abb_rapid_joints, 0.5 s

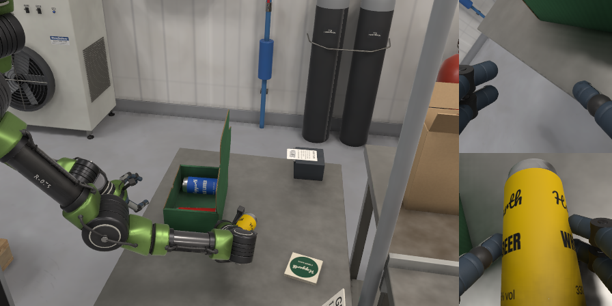R joints 10 27 48 65 -94 14, 671 -127 33, 53 59 -61, 67 -73 -13, 49, tips 0 -32 145, 12 34 147, -12 34 146. L joints -44 -24 116 -27 -61 117, 411 134 70, 70 54 -46, 16 -75 -64, 64, tips 0 41 145, 12 -40 147, -12 -40 146. Torso joints 640. Base. Camera 279 -1070 943, 30 80 -52, 94 -34 1
T_ROB_R: MoveAbsJ [9.8,26.9,48.4,65.3,-94.3,13.8], vmax, fine, tool0;
T_ROB_R: g_MoveTo 49.5;
T_ROB_R: Set_thumb [0.0,-32.4,144.6];
T_ROB_R: Set_index [11.5,34.0,146.7];
T_ROB_R: Set_middle [-11.5,34.3,146.4];
T_ROB_L: MoveAbsJ [-43.9,-24.4,116.4,-26.9,-61.2,116.7], vmax, fine, tool0;
T_ROB_L: g_MoveTo 63.9;
T_ROB_L: Set_thumb [0.0,41.2,145.0];
T_ROB_L: Set_index [11.5,-39.7,146.5];
T_ROB_L: Set_middle [-11.5,-39.9,146.5];
Set_torso [639.6];
Set_base [0.0,0.0,0.0];

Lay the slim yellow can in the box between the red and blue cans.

T_ROB_R: MoveAbsJ [14.1,26.1,58.0,65.2,-101.2,19.9], vmax, fine, tool0;
T_ROB_R: g_MoveTo 35.0;
T_ROB_R: Set_thumb [0.0,-8.9,138.2];
T_ROB_R: Set_index [11.5,13.0,141.7];
T_ROB_R: Set_middle [-11.5,13.3,141.5];
T_ROB_L: MoveAbsJ [-44.0,-24.4,116.4,-26.9,-61.2,116.8], vmax, fine, tool0;
T_ROB_L: g_MoveTo 63.7;
T_ROB_L: Set_thumb [0.0,41.4,145.1];
T_ROB_L: Set_index [11.5,-40.5,146.5];
T_ROB_L: Set_middle [-11.5,-40.0,146.5];
Set_base [0.0,-0.1,0.0];
